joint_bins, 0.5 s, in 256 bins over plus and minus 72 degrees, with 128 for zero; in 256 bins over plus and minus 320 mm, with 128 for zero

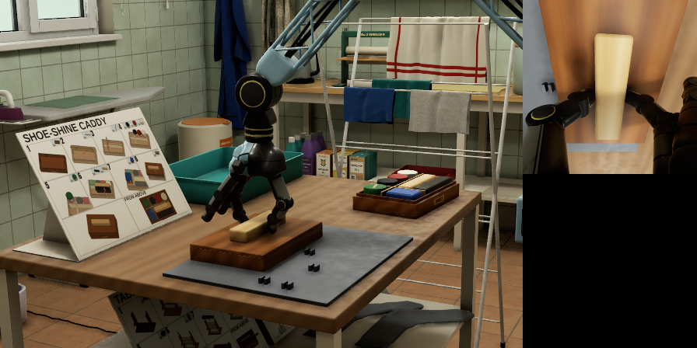R joints -22 38 -5 100 4 40 11, 721 206 929, 3 0 -100, 100 5 3, 37, tips 0 -31 175, 30 110 168, 0 29 178, -30 112 167. Torso joints 517. Base. Camera -200 1604 1408, 53 -82 -22, -84 -54 -2

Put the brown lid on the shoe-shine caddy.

133 116 125 133 129 135 120 36 128 128 128 128 124 130 128 128 128 128 127 128 128 128 128 128
